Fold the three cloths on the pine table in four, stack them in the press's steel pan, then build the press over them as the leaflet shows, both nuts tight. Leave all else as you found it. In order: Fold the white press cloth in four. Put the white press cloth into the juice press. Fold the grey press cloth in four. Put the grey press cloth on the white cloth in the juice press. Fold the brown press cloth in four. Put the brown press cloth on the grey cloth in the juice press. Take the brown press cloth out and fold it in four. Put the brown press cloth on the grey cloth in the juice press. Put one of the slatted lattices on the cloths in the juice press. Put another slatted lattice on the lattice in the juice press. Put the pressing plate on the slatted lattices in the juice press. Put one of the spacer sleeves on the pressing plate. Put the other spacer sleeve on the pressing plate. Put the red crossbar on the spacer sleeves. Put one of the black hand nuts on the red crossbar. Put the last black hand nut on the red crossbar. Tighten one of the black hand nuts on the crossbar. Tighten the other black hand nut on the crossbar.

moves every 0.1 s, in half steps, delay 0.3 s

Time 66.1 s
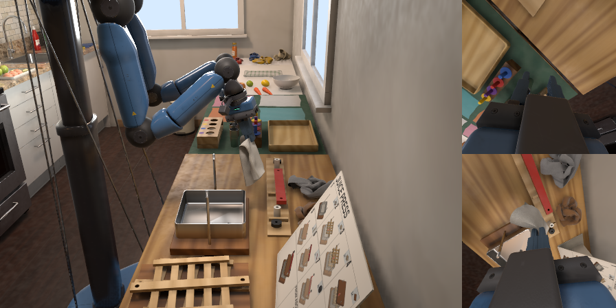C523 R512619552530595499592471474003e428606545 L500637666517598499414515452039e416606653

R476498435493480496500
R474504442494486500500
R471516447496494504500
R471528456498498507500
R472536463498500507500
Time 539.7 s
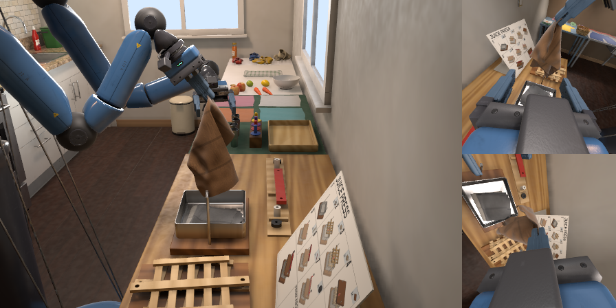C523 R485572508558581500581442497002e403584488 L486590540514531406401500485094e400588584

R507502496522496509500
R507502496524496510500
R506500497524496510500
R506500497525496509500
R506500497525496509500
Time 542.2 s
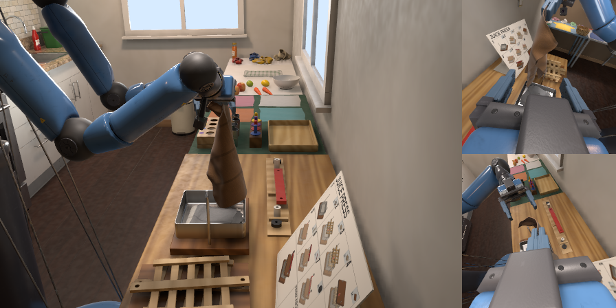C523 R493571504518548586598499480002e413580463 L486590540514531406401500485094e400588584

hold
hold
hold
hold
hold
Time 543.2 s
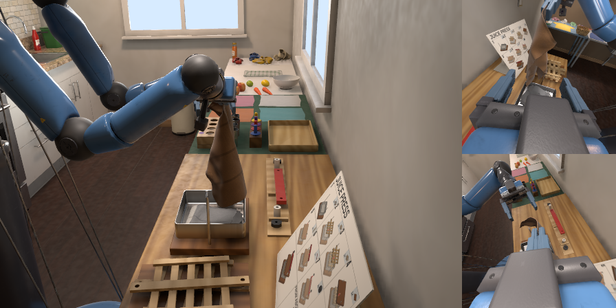C523 R494571504517547587598500481002e413580463 L486590540514531406401500485094e400588584

hold
hold
hold
hold
hold
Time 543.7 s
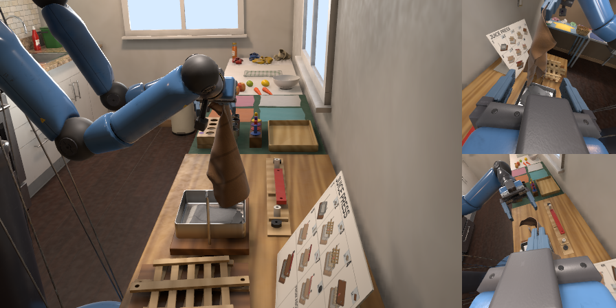C523 R494571504517547586598500481002e413580463 L486590540514531406401500485094e400588584

hold
hold
hold
hold
hold
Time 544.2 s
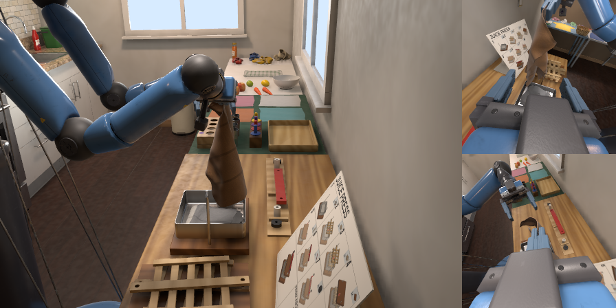C523 R494571504517547586598500481002e413580463 L486590540514531406401500485094e400588584

hold
hold
hold
hold
hold
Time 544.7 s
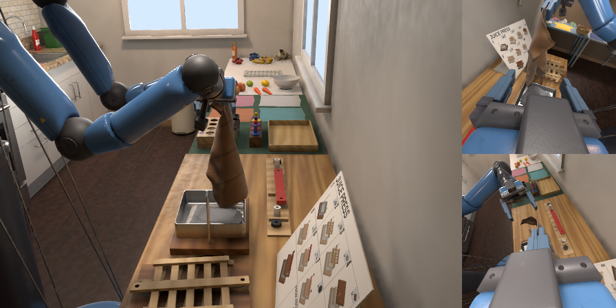C523 R494571504517547586598500481002e413580463 L486590540514531406401500485094e400588584

hold
hold
hold
hold
hold
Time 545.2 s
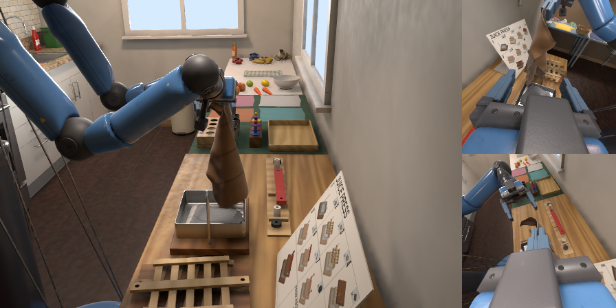C523 R494571504517547586598500481002e413580463 L486590540514531406401500485094e400588584

R496488501 L496502499496500499500
R492476500 L493506498490500498500
R489466500501500499500 L489510497487500498500
R486458500503500500500 L486510497484500498500
R484450501 L485512495483500497500
R484448501 L483512494482500495500
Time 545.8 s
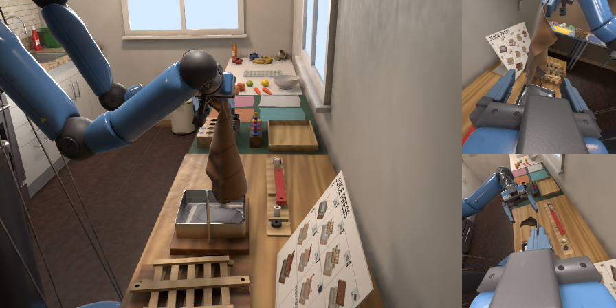C523 R493568504517547587598500480002e413580463 L485591540515527405401500485094e399589583

R484448501503500500500 L483514494480500497500
R484448501 L483514494482500498500
R483446500 L483512494482500498500
R483446500501498499500 L482512495480500497500
R484448501 L482514495480500497500
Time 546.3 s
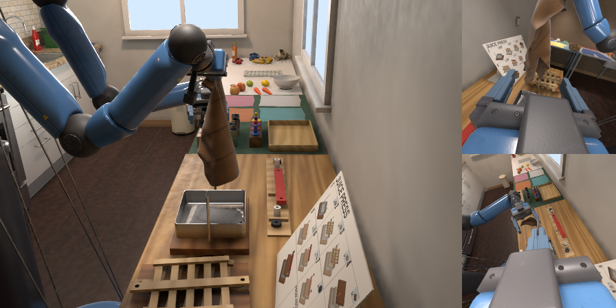C523 R488554504518545587598500480002e416578462 L481595538515510402401500485094e394591583

R483448503503500500500 L485514495482500498500
R483448500 L485514495482500498500
R483446500503500500500 L482514495480500497500
R484448501 L482514495480500497500
R484448501 L483512497483500497500
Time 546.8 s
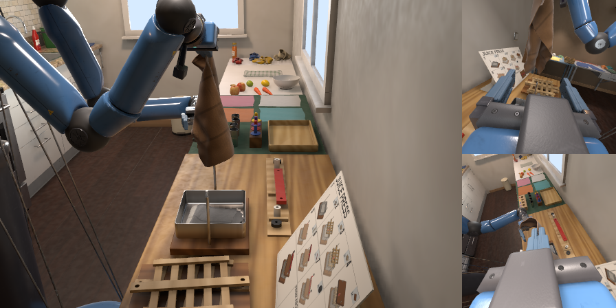C523 R483538504518544588598500480002e422573460 L476599537515489402401500485094e389592582

R486454500503498500500 L486510497484500498500
R487460501 L486510497484500498500
R490468501 L489508497489500497500
R492476500 L493506498493500498500
R496488499
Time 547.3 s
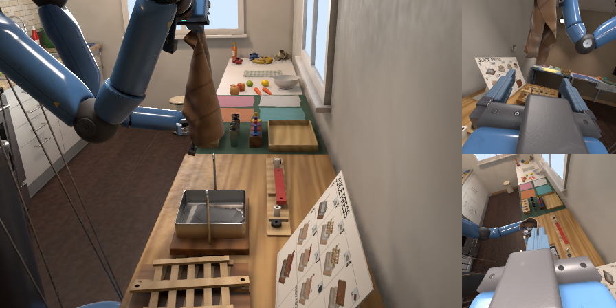C523 R479525504517543589598500481002e427567459 L471603536515473405401500485094e388593581

L497500500
R500498500
hold
L500500500
hold
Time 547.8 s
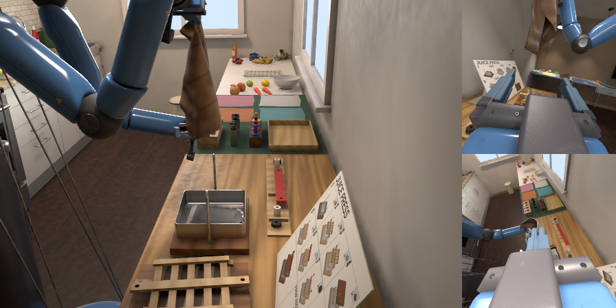C523 R479522504517542589598500481002e429566459 L470603536515469406401500485094e388593581

hold
hold
hold
hold
hold
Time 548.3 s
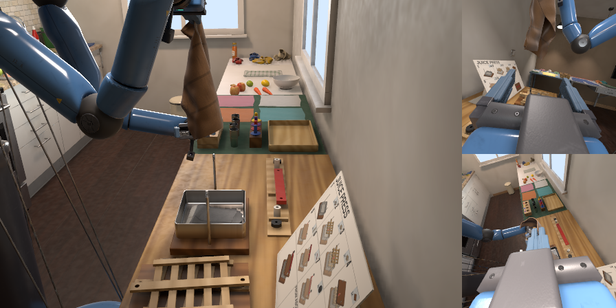C523 R479521504517542589598500481002e429565459 L470603535515470406401500485094e388593581

hold
hold
hold
hold
hold
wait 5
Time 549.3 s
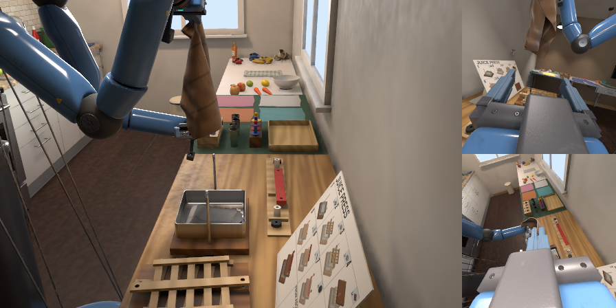C523 R479521504517542589598500481002e429566459 L470603535515470406401500485094e388593581

hold
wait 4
L507490499503502500495
L514478497510506502485
L521470496517508500500
L526466498520510500478
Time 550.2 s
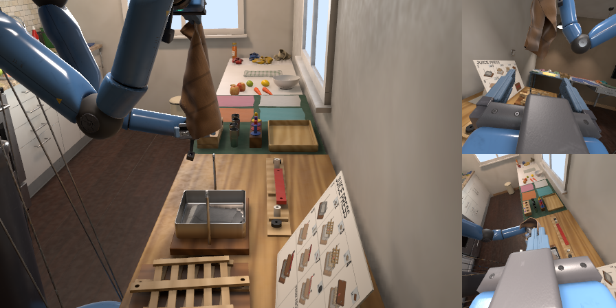C523 R479521504517542589598500481002e429566459 L471603535514470406401500485094e388593581

L526464495521510502500
L526462492523510503490
L524462491524512502500
L521464488523512500492
L517468475523512500500
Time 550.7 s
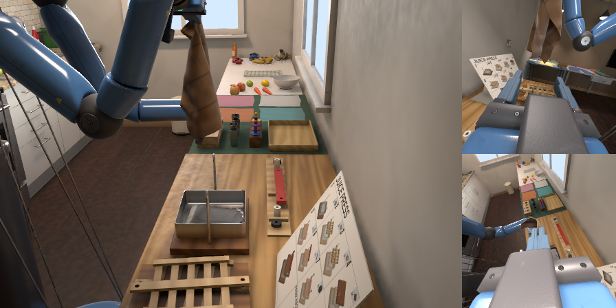C523 R479521504517542589598500481002e429566459 L477595534507487401400500493061e394591582

L516472462523512500500
L509482455516508499500
L501494452507504499500
L495500455503502500500
L496500459
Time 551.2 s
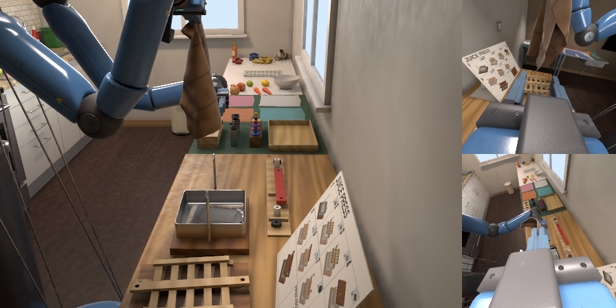C523 R479521504517542589598500481002e429565459 L483586526495509401400500505050e406586580

L498500466
L498498474
L497498486
L499500496
hold
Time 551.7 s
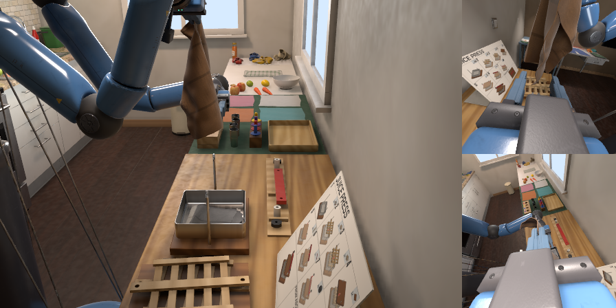C523 R479521504517542589598500481002e429565459 L482586515494510401400500506050e406586577

R499500501
hold
hold
hold
L500498500
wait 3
L499498499500500500460
L499500499500500500460
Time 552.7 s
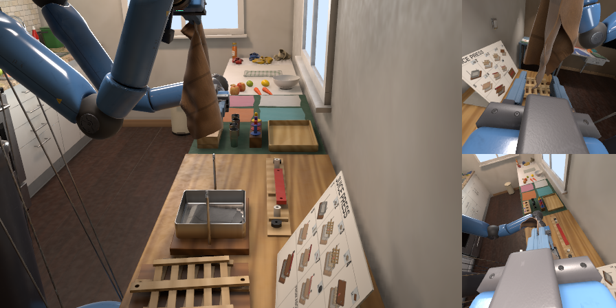C523 R479522504517542589598500481002e429566459 L482586515494510401400500506050e406586576

L499500501500500500460
L499500501500500500460
L500498500500500500470
hold
hold
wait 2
